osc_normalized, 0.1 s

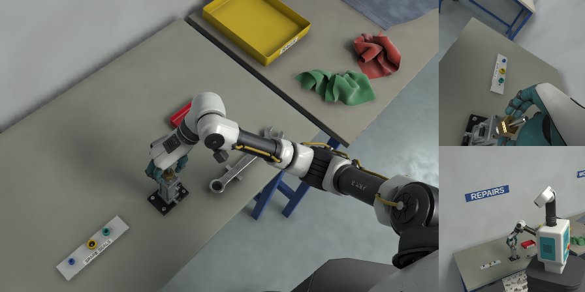R 492 -347 153, 0 0 -100, 80 60 0, 35, tips 15 22 124, 24 71 125, 6 72 125, -10 41 62, -22 40 56. Base. Camera 408 134 1157, -3 -50 -86, -99 -13 11

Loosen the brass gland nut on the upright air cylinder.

[-0.003, 0.003, 0.002, -0.005, -0.002, -0.302, 0.27, 0.000, 0.000, 0.000, 0.000, 0.000, 0.000, 0.000, 0.000, 0.000, 0.000, 0.000, 0.000, -0.004, 0.001, 0.006, 0.000, 0.000, 0.000]
